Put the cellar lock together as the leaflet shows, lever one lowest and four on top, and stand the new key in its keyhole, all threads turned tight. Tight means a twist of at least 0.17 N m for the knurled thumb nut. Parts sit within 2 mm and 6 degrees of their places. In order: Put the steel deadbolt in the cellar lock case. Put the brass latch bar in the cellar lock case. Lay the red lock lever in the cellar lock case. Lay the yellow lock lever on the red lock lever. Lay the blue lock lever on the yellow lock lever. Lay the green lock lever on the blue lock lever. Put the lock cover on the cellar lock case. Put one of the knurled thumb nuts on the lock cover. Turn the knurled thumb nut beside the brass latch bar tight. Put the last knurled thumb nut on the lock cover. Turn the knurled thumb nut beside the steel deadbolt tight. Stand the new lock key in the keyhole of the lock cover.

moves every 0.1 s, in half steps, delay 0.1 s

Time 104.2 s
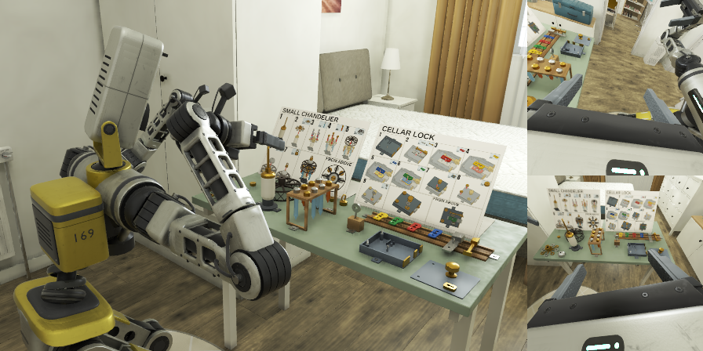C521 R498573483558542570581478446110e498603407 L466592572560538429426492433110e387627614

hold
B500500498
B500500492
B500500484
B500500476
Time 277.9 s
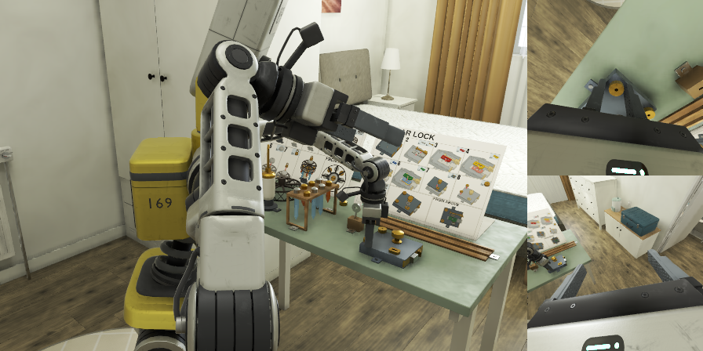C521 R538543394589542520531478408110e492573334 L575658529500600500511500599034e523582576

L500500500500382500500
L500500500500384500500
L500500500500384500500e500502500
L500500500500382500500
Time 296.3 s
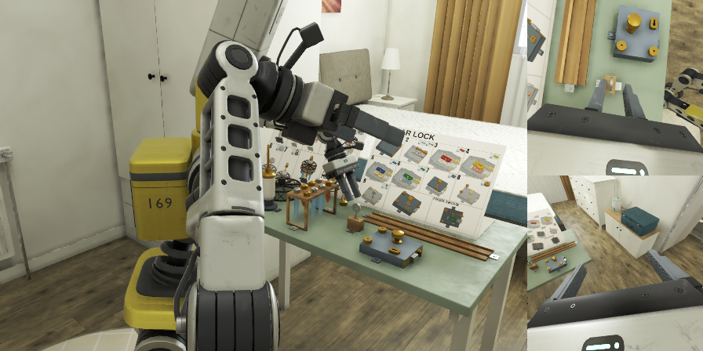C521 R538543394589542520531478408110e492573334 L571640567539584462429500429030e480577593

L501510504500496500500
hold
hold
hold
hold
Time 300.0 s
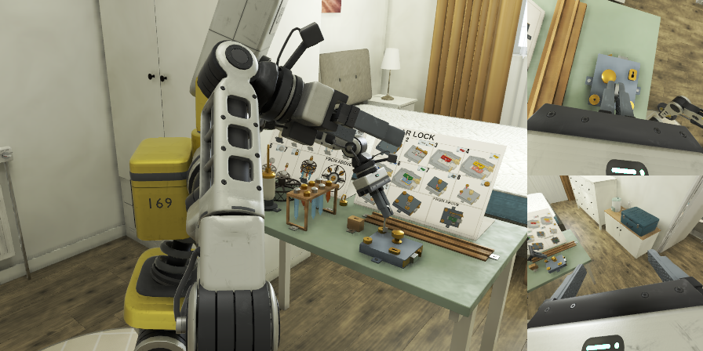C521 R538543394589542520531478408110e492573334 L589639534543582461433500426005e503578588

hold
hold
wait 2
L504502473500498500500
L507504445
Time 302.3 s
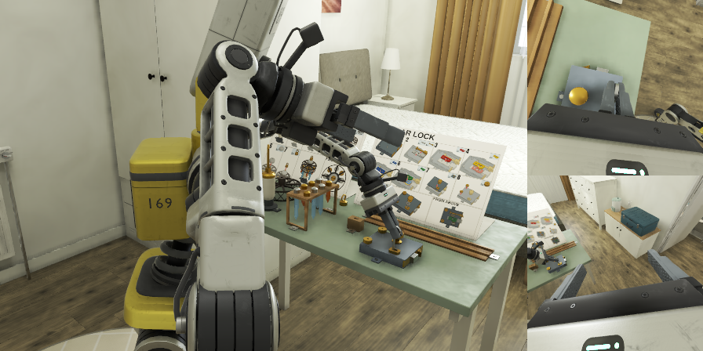C521 R538543394589542520531478408110e492573334 L591646516544582462434500424005e515580582

L498512501
L498512501
L498512501
L498510501
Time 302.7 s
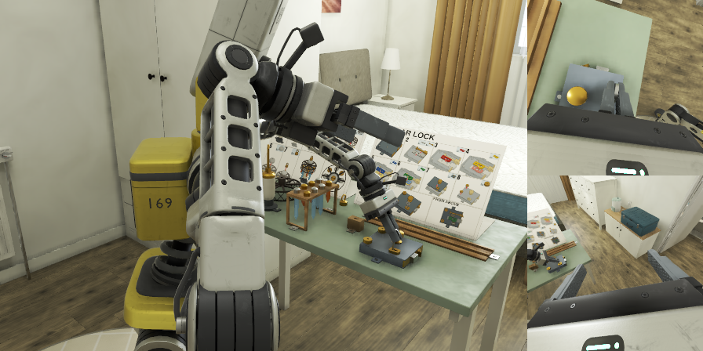C521 R538543394589542520531478408110e492573334 L591648516544581462434500425005e515581582

L498510501
L499512503
L499512503
hold
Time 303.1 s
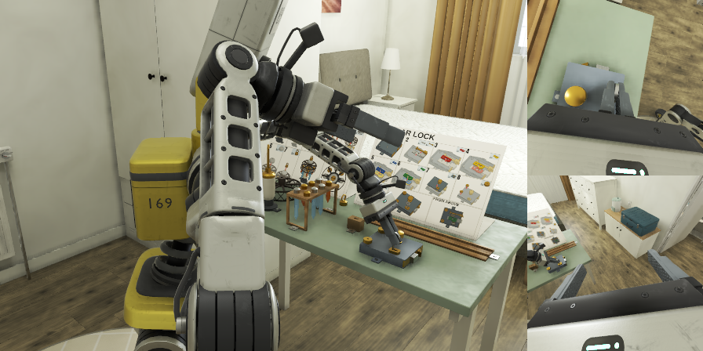C521 R538543394589542520531478408110e492573334 L591651516544581462434500425005e515582581

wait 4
L498502501
L498500501501500502525
hold
hold
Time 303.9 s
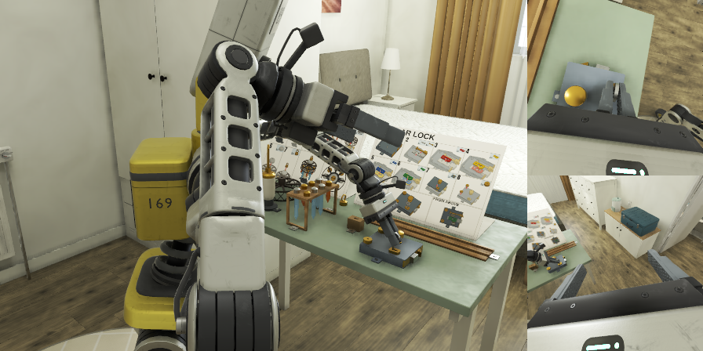C521 R538543394589542520531478408110e492573334 L591651516544582462434500425024e515583581

hold
hold
hold
hold
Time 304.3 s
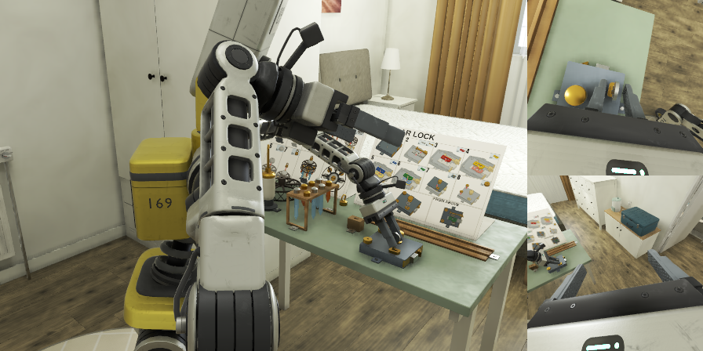C521 R538543394589542520531478408110e492573334 L591651516544582462434500425030e515582581

hold
hold
hold
hold
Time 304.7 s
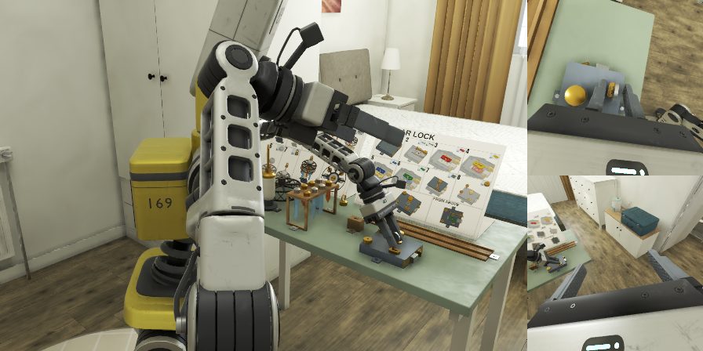C521 R538543394589542520531478408110e492573334 L591651516544582462434500425030e515582581

hold
L494484506
L488468510
L486452511
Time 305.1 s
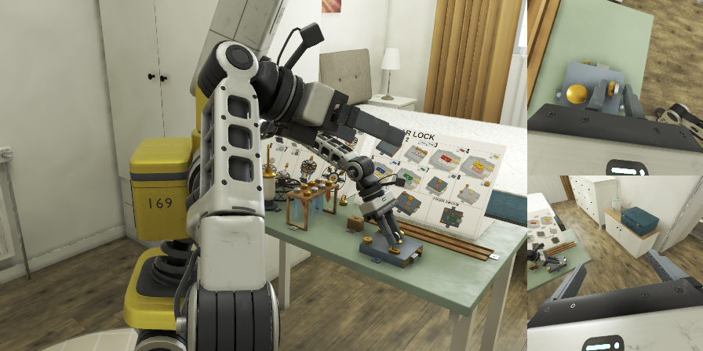C521 R538543394589542520531478408110e492573334 L590648517544582462434500424030e514582582

L489442509
L493442504
L495450503
L498464504
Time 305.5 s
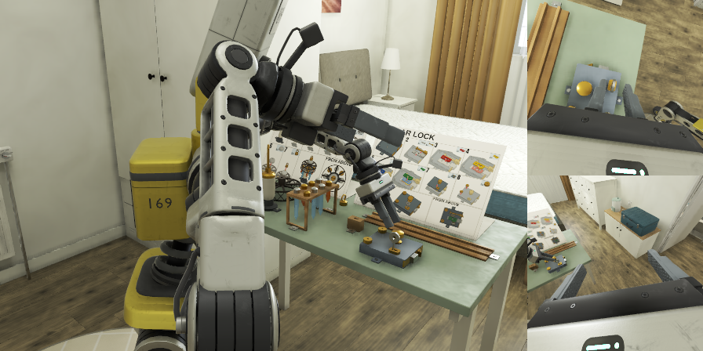C521 R538543394589542520531478408110e492573334 L588636519544582462434500425030e510578585

L498478501
L500488500
hold
hold
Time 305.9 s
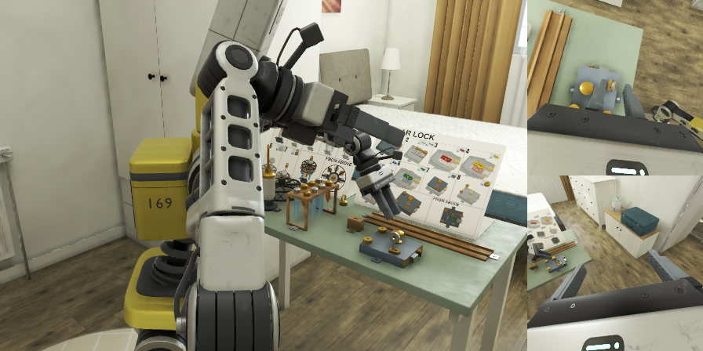C521 R538543394589542520531478408110e492573334 L587632519544582462434500425030e509576586

hold
hold
hold
hold
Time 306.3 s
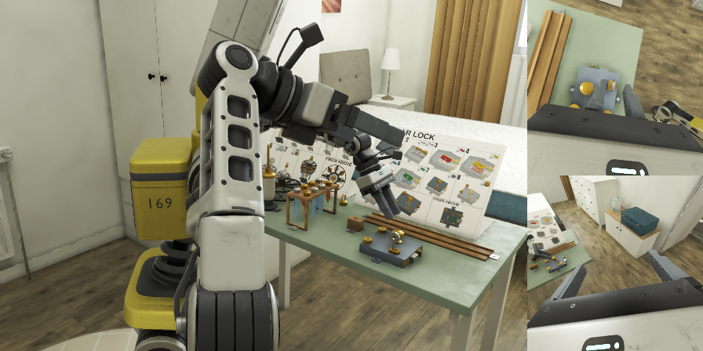C521 R538543394589542520531478408110e492573334 L587632519544582462434500425030e509576586

hold
hold
hold
hold
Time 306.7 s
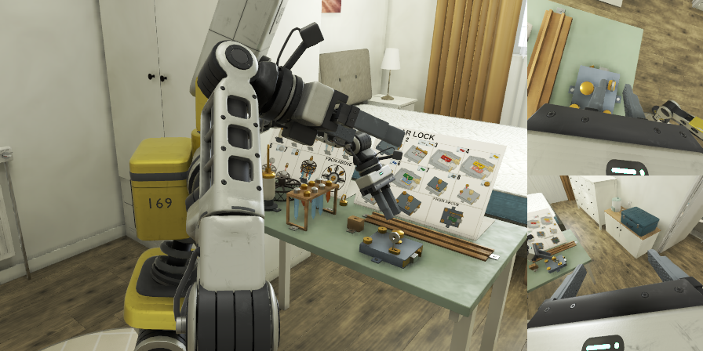C521 R538543394589542520531478408110e492573334 L587632519544582462434500425030e509576586

done
